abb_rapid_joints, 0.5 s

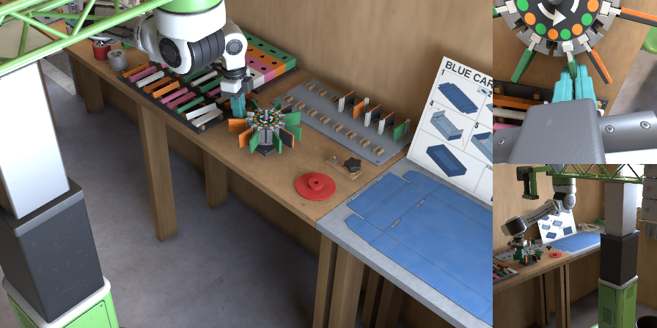R joints -92 78 114 117 -71 -71 40, 615 158 73, 3 -8 -100, -94 -35 0, 7. Torso joints 539. Base. Camera -414 -911 1161, 53 54 -65, 70 -71 -1
MoveAbsJ [-92.1,78.1,113.7,117.1,-71.3,-71.4,40.1], vmax, fine, tool0;
g_MoveTo 6.9;
Set_torso [539.5];
Set_base [0.0,0.0,0.0];

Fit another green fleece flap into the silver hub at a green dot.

MoveAbsJ [-92.1,77.3,114.5,116.3,-70.3,-70.8,40.3], vmax, fine, tool0;
g_MoveTo 17.9;
Set_base [0.1,-0.1,0.0];
